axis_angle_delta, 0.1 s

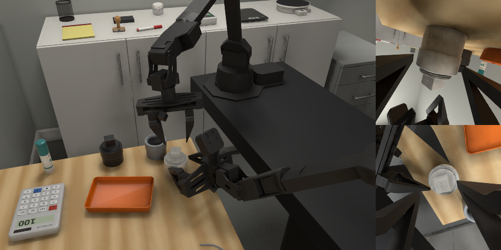R 391 -150 114, -7 16 -99, 94 -33 -11, 50. L 383 -129 48, 37 -89 -28, 92 38 0, 66. Camera 576 430 573, -29 -77 -57, -94 35 0

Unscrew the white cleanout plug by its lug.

right position: 0.1 -0.2 -0.9; rotation: -0.93 -0.36 0.00 0.3; gripper: 5.0
left position: 0.3 -1.3 -0.2; rotation: -0.91 -0.36 -0.22 1.4
